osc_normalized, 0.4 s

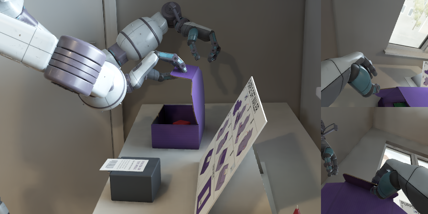R 664 263 242, 91 30 -28, 30 -2 95, 0, tips 21 48 153, 30 66 155, 6 67 155. L 736 494 255, 8 -70 -71, -99 -12 0, 28, tips 21 -34 153, 30 -82 154, 6 -82 154. Base. Camera 809 -1230 543, -14 95 -27, 99 13 -4

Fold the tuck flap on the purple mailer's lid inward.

[-0.014, 0.001, -0.020, 0.000, 0.000, 0.000, 1.00, -0.005, -0.056, 0.020, 0.005, 0.054, 0.019, 0.002, 0.022, 0.013, 0.000, 0.000, 0.000, 0.000, 0.000, 0.000, 0.53, 0.000, 0.000, 0.000, 0.000, 0.000, 0.000, 0.000, 0.000, 0.000, 0.000, 0.000, 0.000]
